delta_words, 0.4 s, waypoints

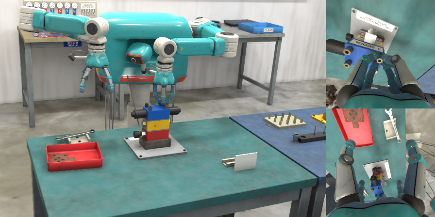R -221 461 1505, 0 100 0, 60 0 80, 126, tips 0 -73 123, 73 0 123, 0 73 123, -73 0 123. L 29 528 1554, 2 100 1, 5 -1 100, 5, tips 0 8 124, 10 0 125, 0 -10 125, -8 0 125. Base. Camera 707, 2 34 94, 100 -5 0

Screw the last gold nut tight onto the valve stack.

R down 1 near 1t500501500i500500500m500500500r500500500 L down 2 near 1 tipaway 1 cw 45 tipleft 1 close 5t500467472i455500452m500544454r542500456 B500500501
